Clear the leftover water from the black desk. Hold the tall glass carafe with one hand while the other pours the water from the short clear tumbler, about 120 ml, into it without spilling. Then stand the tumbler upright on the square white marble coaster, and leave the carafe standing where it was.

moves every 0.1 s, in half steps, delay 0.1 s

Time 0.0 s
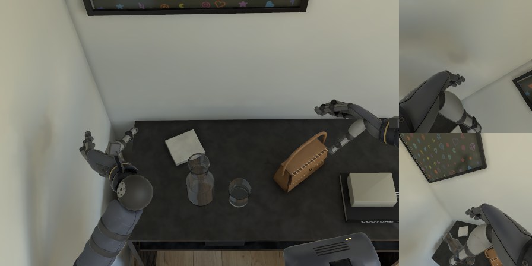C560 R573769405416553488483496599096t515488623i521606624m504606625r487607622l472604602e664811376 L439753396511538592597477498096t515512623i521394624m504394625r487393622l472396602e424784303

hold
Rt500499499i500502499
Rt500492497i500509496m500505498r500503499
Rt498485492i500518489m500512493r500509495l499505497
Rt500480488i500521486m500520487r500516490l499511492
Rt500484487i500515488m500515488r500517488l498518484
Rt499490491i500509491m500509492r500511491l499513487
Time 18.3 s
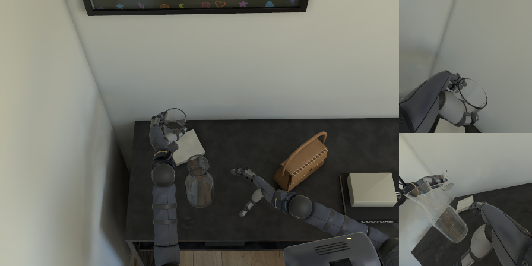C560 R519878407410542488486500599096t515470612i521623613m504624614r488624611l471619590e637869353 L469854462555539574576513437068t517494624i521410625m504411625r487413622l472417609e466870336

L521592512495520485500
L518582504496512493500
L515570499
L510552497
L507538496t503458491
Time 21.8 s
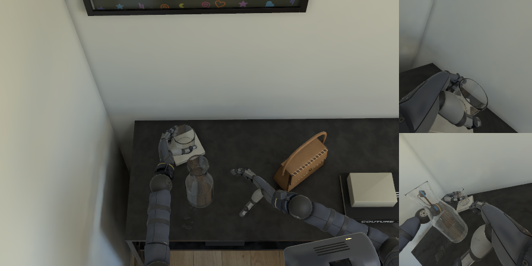C560 R519878407410542488486500599096t515470612i521623613m504624614r488624611l471619590e637869353 L475885465570534563566501425092t517506624i521399625m504401625r488401622l472406608e459866336

L499498498t499501500i500499500m500498500r500497500l499494497
L491494491t500505499i500494499m500493500r500493500l500493497
L480490483m500494500l500493497
L468482471
L459476462
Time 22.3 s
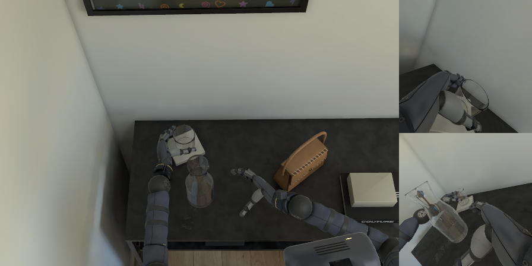C560 R519878407410542488486500599096t515470612i521623613m504624614r488624611l471619590e637869353 L473884463570534563566501425096t515512623i521395624m504395625r488394622l472398603e457865334

L453466456
L450460454l499498499
L454460458
L462462465
L471468474
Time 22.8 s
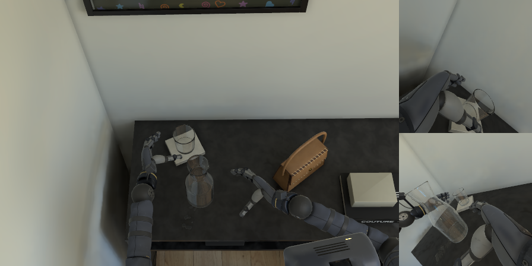C560 R519878407410542488486500599096t515470612i521623613m504624614r488624611l471619590e637869353 L460875452570534563566501425096t515513623i521394624m504394625r488393622l472396603e446859323

L480474483
L491484491
hold
hold
L500500500
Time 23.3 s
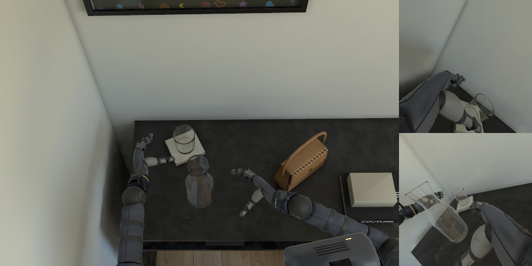C560 R519878407410542488486500599096t515470612i521623613m504624614r488624611l471619590e637869353 L456870447570534563566501425096t515513623i521394624m504394625r488393622l472396602e442855319

hold
hold
hold
hold
hold
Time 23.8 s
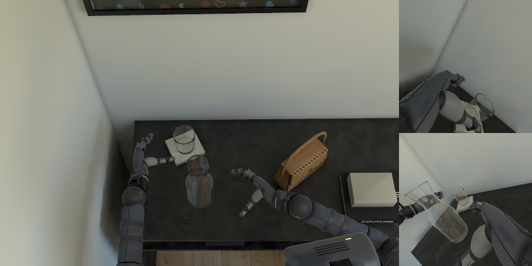C560 R519878407410542488486500599096t515470612i521623613m504624614r488624611l471619590e637869353 L456870447570534563566501425096t515513623i521394624m504394625r488393622l472396602e442855319

hold
hold
hold
hold
hold
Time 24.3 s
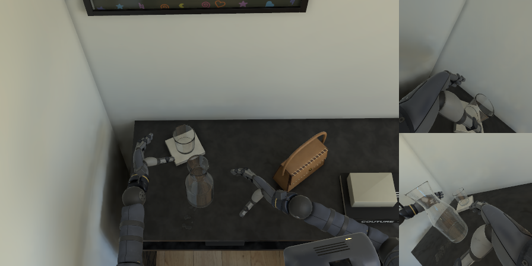C560 R519878407410542488486500599096t515470612i521623613m504624614r488624611l471619590e637869353 L456870447570534563566501425096t515513623i521394624m504394625r488393622l472396602e442855319

hold
hold
hold
hold
hold
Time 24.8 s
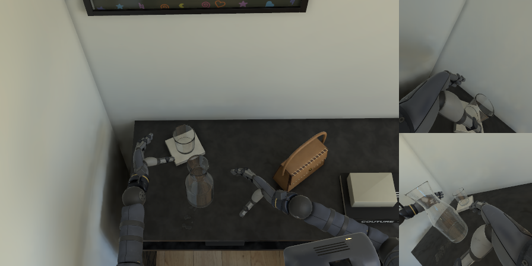C560 R519878407410542488486500599096t515470612i521623613m504624614r488624611l471619590e637869353 L456870447570534563566501425096t515513623i521394624m504394625r488393622l472396602e442855319

done
